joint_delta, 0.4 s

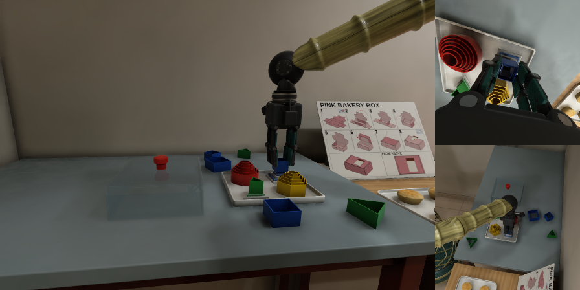R joints 137 45 35 108 -63 -66 59, 708 -307 68, -1 -1 -100, -31 -95 1, 33. Torso joints 522. Camera 234 107 233, 88 -42 -21, -42 -91 1

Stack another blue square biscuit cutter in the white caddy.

R490503502503490507506497
